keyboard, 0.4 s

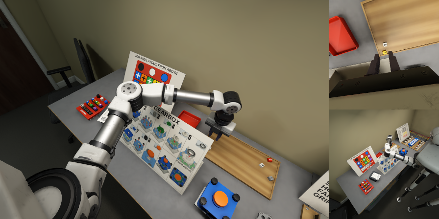R 248 600 381, 0 100 0, 77 0 -64, 25. Base. Camera 727, 2 74 67, 100 -2 0

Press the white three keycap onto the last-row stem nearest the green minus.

> d3 f13 s3
